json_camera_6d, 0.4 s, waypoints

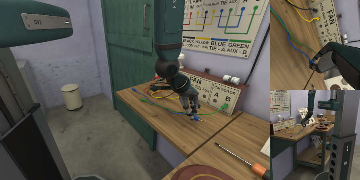R 226 99 502, 25 96 9, 74 -26 62, 1, tips 15 36 124, 16 59 125, 6 44 65. Base. Camera 368, -2 -89 -45
{"arm": {"position": [0.226, 0.099, 0.502], "rotation": [-0.620, 0.087, 0.780, 0.743, -0.257, 0.619], "gripper": 0.001, "thumb": [0.015, 0.036, 0.124], "index": [0.016, 0.059, 0.125], "middle": [0.006, 0.044, 0.065]}, "base": [0.000, 0.000, 0.000]}

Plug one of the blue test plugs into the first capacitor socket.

{"arm": {"position": [0.242, 0.079, 0.509], "rotation": [-0.763, 0.260, 0.592, 0.563, -0.184, 0.806], "gripper": 0.000, "thumb": [0.017, 0.044, 0.122], "index": [0.017, 0.052, 0.123], "middle": [0.006, 0.045, 0.063]}, "base": [0.000, 0.000, 0.000]}
